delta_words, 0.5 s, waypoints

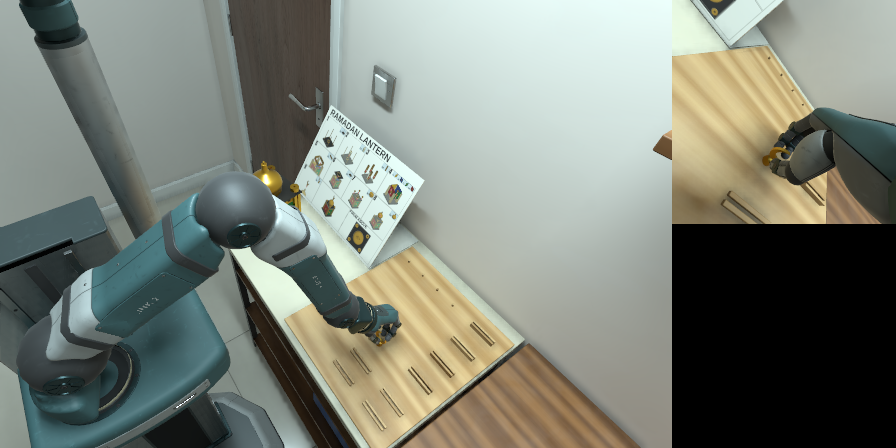R 133 903 468, 10 98 -15, 83 0 56, 10, tips 16 36 123, 23 62 125, 6 61 124. Base. Camera 943, 2 73 68, 100 -3 0

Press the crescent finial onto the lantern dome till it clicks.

R down 5 tipaway 0 close 1t499500502i500498500m500498501 B500500500
